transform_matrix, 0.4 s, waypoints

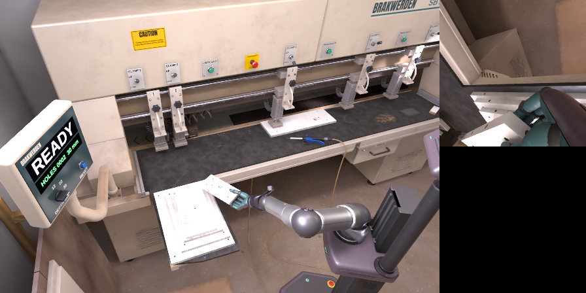R 609 -170 149, 88 -46 8, 5 -9 -100, 12, tips 14 33 124, 19 60 125, 4 60 125, -13 58 122, -29 56 109. Base. Camera 493 865 1327, 13 -76 -64, -99 -17 0
matrix: -0.467 0.048 0.883 0.609 -0.882 -0.086 -0.463 -0.170 0.053 -0.995 0.083 0.149; gripper: 0.012; thumb: 0.014 0.033 0.124; index: 0.019 0.060 0.125; middle: 0.004 0.060 0.125; ring: -0.013 0.058 0.122; little: -0.029 0.056 0.109
base: 0.000 0.000 0.000

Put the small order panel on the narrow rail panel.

matrix: -0.744 -0.008 0.668 0.648 -0.662 -0.122 -0.740 -0.023 0.087 -0.993 0.085 0.144; gripper: 0.001; thumb: 0.014 0.065 0.108; index: 0.020 0.041 0.117; middle: 0.004 0.053 0.123; ring: -0.012 0.053 0.120; little: -0.029 0.055 0.109
